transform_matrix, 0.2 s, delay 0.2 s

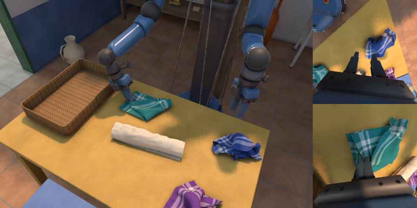R 523 -175 26, 0 47 -88, -1 88 47, 4. L 470 284 142, 18 0 -98, 70 71 12, 37. Base. Camera 1155 291 810, -61 -32 -72, -48 88 2
right matrix: -1.000 -0.008 -0.001 0.523 -0.007 0.884 0.468 -0.175 -0.003 0.468 -0.884 0.026; gripper: 0.004
left matrix: -0.697 0.695 0.177 0.470 0.706 0.709 -0.004 0.284 -0.128 0.122 -0.984 0.142; gripper: 0.037
base: 0.000 0.000 0.000

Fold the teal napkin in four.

right matrix: -1.000 -0.005 -0.006 0.523 -0.007 0.881 0.473 -0.177 0.003 0.473 -0.881 0.026; gripper: 0.017
